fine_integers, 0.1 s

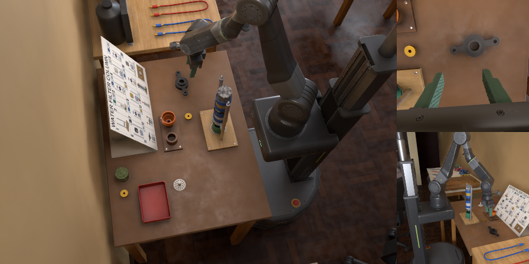R 391 -301 164, 13 0 -99, 0 -100 0, 57. Base. Camera 579 608 1499, -11 -42 -90, -98 19 3
39104,-30064,16437,-31328,45,-2012,5736,0,0,0

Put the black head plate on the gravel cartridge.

40420,-31372,13276,-31438,38,-1242,5736,-20,7,0
